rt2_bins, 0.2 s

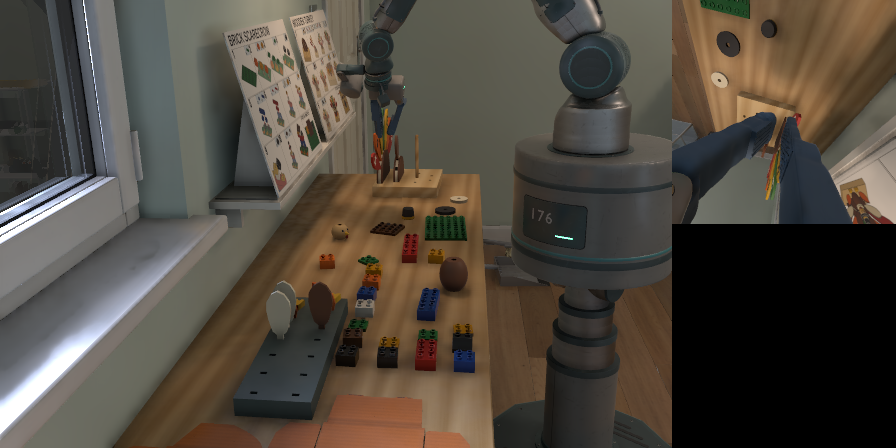R 126 -518 206, -30 -23 -93, 59 -81 1, 12. Base. Camera 1433 776 569, -63 -71 -31, -74 67 -4

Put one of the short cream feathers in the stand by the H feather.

0 160 148 128 130 129 133 221 128 128 128
